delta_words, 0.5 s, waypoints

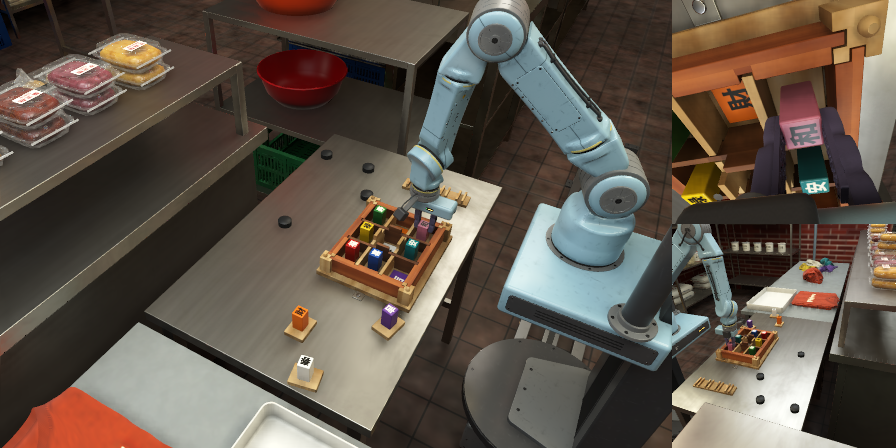R 227 863 993, 1 100 0, 87 -1 -49, 25. Camera 938, 2 66 75, 100 -3 0

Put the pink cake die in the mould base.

R down 3 open 10
